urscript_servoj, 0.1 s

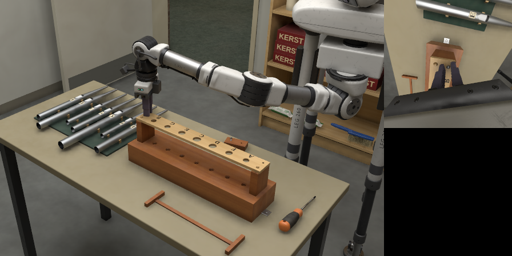R joints 34 107 89 57 76 100 -14, 523 -578 171, 0 0 -100, -98 -20 0, 15. Torso joints 521. Base. Camera 1710 154 933, -78 -37 -51, -44 90 1
servoj([0.6004, 1.8640, 1.5604, 0.9921, 1.3278, 1.7392, -0.2451])
rq_move(221)
set_torso([0.521])
set_base([0.000, 0.000, 0.0000])

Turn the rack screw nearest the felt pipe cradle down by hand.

servoj([0.6018, 1.8768, 1.5917, 0.9887, 1.3007, 1.7214, -0.7616])
set_base([0.000, 0.000, 0.0003])
